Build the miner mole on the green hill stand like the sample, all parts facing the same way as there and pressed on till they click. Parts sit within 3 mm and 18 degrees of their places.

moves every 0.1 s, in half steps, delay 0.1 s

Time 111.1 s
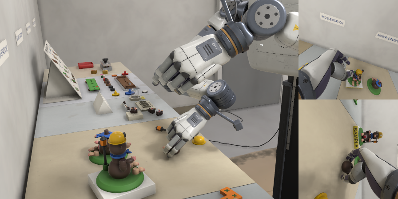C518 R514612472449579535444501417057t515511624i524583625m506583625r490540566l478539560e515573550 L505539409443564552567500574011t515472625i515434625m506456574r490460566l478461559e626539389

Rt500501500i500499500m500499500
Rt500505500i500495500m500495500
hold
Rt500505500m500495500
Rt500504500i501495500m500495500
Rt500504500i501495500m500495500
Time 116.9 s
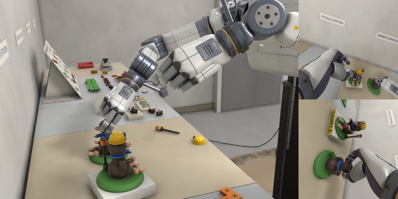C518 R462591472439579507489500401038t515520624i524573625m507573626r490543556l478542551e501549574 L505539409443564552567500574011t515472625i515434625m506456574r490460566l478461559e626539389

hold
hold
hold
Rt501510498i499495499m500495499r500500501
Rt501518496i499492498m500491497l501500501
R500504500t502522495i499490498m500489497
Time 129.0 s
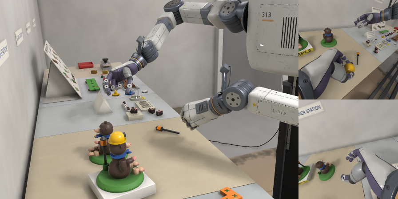C518 R466578523497564423400500504054t515512624i524581625m507582625r490540566l478539560e527515626 L529594488498571571600500503019t515477624i515430625m506456567r490458560l478460555e622570407

L395462475500462500500e439502534
L392468473500462500500e436502541
L390472473500462500500t501494499m500500501e432500545
L390474473498462500500t501493499i501506499r500500499e431494550
L390476473498462500500i501507499m500500499l501500499e429490552
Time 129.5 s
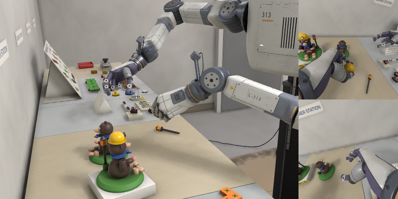C518 R466578523497564423400500504054t515512624i524581625m507582625r490540566l478539560e527515626 L503584482476571567594499535019t515477624i515430625m506456567r490458560l478460555e607570415

L388480474498462500500t500492499i501508499r500500498e428486556
L391484475500462500500m500499498r500499498l500499498e429482562
L393484477500460500500e429474564
L405492479498458500500m500500499e434462553
L420500483498460500500e440452540
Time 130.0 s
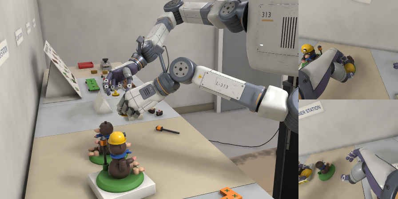C518 R466578523497564423400500504054t515512624i524581625m507582625r490540566l478539560e527515626 L476579475457571556578498562019t514477624i515430626m506455566r490458558l478459553e590566429

L443512487498468502500e456458527
L462518490498474502500e469468521
L483516495
L494508499t501494499i501505499
Lt501495499m500500501r500501501l501501501
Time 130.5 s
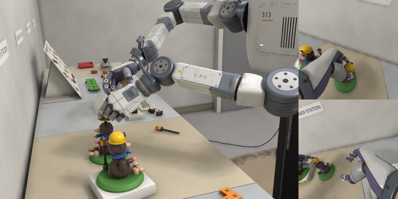C518 R466578523497564423400500504054t515512624i524581625m507582625r490540566l478539560e527515626 L462581472444571543561500579019t514477624i515430626m506456565r490458558l478459553e580557436

Lm500500502
Lr500501502l501501502
Lm500500502
L498502500e497490494
L498506500e495486493
L498508498e497486492
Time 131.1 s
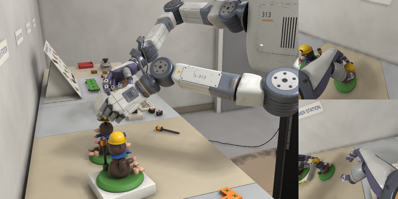C518 R466578523497564423400500504054t515512624i524581625m507582625r490540566l478539560e527515626 L462582472444571543561500579019t515477624i515430625m506456568r490459560l479460555e579557436

L500512500e499492494
L500510500e499492494
L502512500e497490492
L500510498e497488494
Le497492496
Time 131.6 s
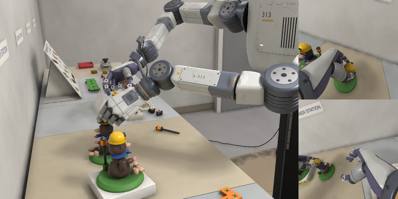C518 R466578523497564423400500504054t515512624i524581625m507582625r490540566l478539560e527515626 L462584472444571543561500579019t515477624i515430625m506456568r490459560l479460555e579554434

L500502500
Lt500497500i500502500
Lt499500500i500500501
Lt500502500i500498500
Lt500504500i500496500
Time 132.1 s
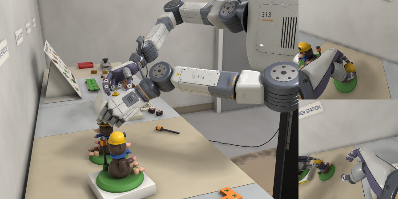C518 R466578523497564423400500504054t515512624i524581625m507582625r490540566l478539560e527515626 L462585472444571543561500579020t515478625i515429626m506456568r490459560l479460555e579553433

Lt500508500i500493499m500500502r500500501l500500501
Lt500506500m500500504r500500502l500501502
Lm500500505r500500503l500501504
Li500499500
L500492502m500500502r500500502e497488494
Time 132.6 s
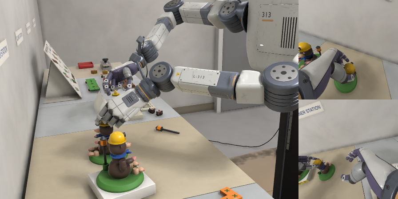C518 R466578523497564423400500504054t515512624i524581625m507582625r490540566l478539560e527515626 L462585472444571543561500579031t515485625i515422625m506456571r490459562l478461556e579553433

L503478504m500500501r500500502l501500501e494472487
L508464509m500500501e491460481
L515464518l500500501e493458479
L522472525r500501501e493462483
L525484526e495466485
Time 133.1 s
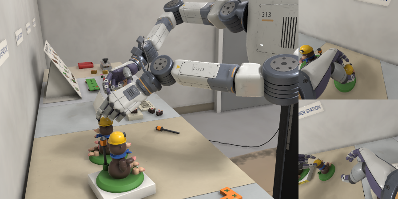C518 R466578523497564423400500504054t515512624i524581625m507582625r490540566l478539560e527515626 L463580473444571543561500580031t515485625i515421625m506456574r490459565l479461559e577547430

L520496521e496476490
hold
hold
hold
L498504500
